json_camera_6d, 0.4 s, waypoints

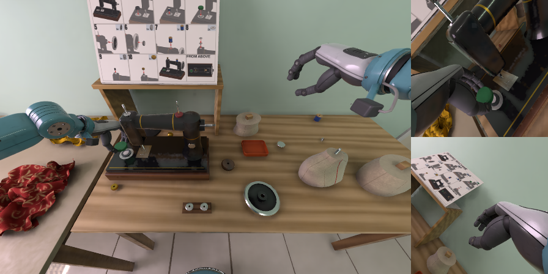R 229 -133 367, -18 16 97, -26 -96 11, 26, tips 15 26 125, 24 67 125, 6 68 126. L -323 28 557, 0 70 71, -26 68 -68, 38, tips 15 -19 124, 24 -73 126, 6 -72 125. Base. Head 0 46. Camera 538, 0 -70 -72
{"right": {"position": [0.229, -0.133, 0.367], "rotation": [-0.948, 0.232, -0.217, -0.260, -0.959, 0.110], "gripper": 0.026, "thumb": [0.015, 0.026, 0.125], "index": [0.024, 0.067, 0.125], "middle": [0.006, 0.068, 0.126]}, "left": {"position": [-0.323, 0.028, 0.557], "rotation": [0.965, 0.190, -0.183, -0.263, 0.685, -0.679], "gripper": 0.038, "thumb": [0.015, -0.019, 0.124], "index": [0.024, -0.073, 0.126], "middle": [0.006, -0.072, 0.125]}, "base": [0.000, 0.000, 0.000], "head": [0.001, 0.799]}

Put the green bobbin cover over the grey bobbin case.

{"right": {"position": [0.229, -0.133, 0.367], "rotation": [-0.948, 0.232, -0.217, -0.260, -0.959, 0.110], "gripper": 0.026, "thumb": [0.015, 0.026, 0.125], "index": [0.024, 0.067, 0.125], "middle": [0.006, 0.067, 0.126]}, "left": {"position": [-0.323, 0.032, 0.560], "rotation": [0.964, 0.191, -0.183, -0.264, 0.687, -0.677], "gripper": 0.023, "thumb": [0.016, -0.027, 0.123], "index": [0.023, -0.067, 0.125], "middle": [0.006, -0.070, 0.124]}, "base": [0.000, 0.000, 0.000], "head": [0.001, 0.799]}
